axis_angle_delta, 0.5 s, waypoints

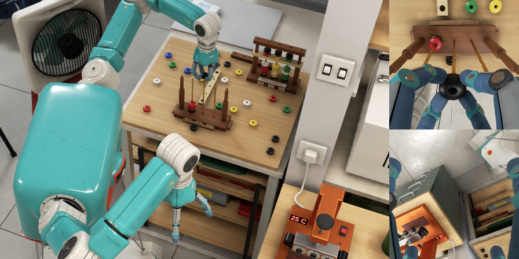R 349 -296 1197, 0 0 -100, 0 100 0, 126, tips 0 -73 123, 72 0 123, 0 72 123, -72 0 123. L 388 386 982, 0 0 -100, 89 46 0, 22, tips 0 17 123, 19 0 123, 0 -18 123, -16 0 123. Base. Camera 402 -1031 2349, -2 65 -76, 100 6 3

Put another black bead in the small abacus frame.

right position: 0.0 0.0 0.0
left position: 0.0 -0.1 -5.4; rotation: 0.86 -0.52 0.02 1.6; gripper: 0.7; thumb: 0.0 -0.6 -0.2; index: -0.7 0.0 -0.2; middle: 0.1 0.9 -0.3; ring: 0.9 0.0 -0.4
base: 0.0 0.0 0.0
